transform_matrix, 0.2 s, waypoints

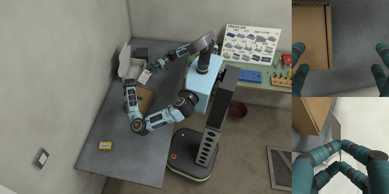R 474 -169 169, 50 84 -21, 7 20 98, 0, tips 18 -5 131, 19 7 131, -19 3 129, -19 -5 130. L 468 172 142, 2 11 -99, -5 99 11, 100, tips 19 58 131, 19 -58 131, -19 -58 131, -19 57 131. Base. Camera -102 936 1462, 31 -53 -79, -90 -43 -6
right matrix: -0.863 0.069 0.500 0.474 0.503 0.202 0.840 -0.169 -0.043 0.977 -0.209 0.169; gripper: 0.000; thumb: 0.018 -0.005 0.131; index: 0.019 0.007 0.131; middle: -0.019 0.003 0.129; ring: -0.019 -0.005 0.130
left matrix: -0.998 -0.049 0.024 0.468 -0.047 0.993 0.109 0.172 -0.029 0.107 -0.994 0.142; gripper: 0.100; thumb: 0.019 0.058 0.131; index: 0.019 -0.058 0.131; middle: -0.019 -0.058 0.131; ring: -0.019 0.057 0.131
base: 0.000 0.000 0.000

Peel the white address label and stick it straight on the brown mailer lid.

right matrix: -0.944 0.038 0.329 0.475 0.328 0.226 0.917 -0.099 -0.040 0.973 -0.226 0.162; thumb: 0.019 0.006 0.126; index: 0.021 -0.011 0.122; middle: -0.019 -0.007 0.123; ring: -0.019 0.006 0.124
left matrix: -0.999 -0.049 0.022 0.468 -0.046 0.993 0.107 0.172 -0.027 0.106 -0.994 0.142; middle: -0.019 -0.059 0.131; ring: -0.019 0.058 0.131
